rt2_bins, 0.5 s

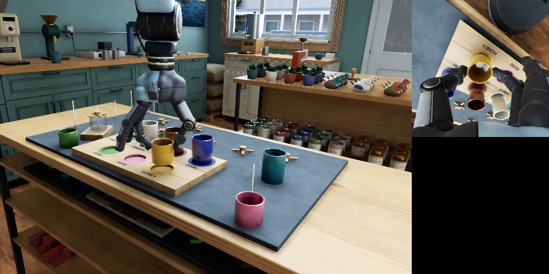R 522 -141 103, -1 0 -100, -50 87 1, 49, tips 0 -38 175, 30 95 176, 0 34 177, -30 98 176. Camera -6 -642 365, 77 54 -32, 58 -81 3

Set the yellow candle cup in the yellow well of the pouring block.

0 129 131 124 127 128 126 197 128 128 128 128 128 128 128 128 128 128 128 128
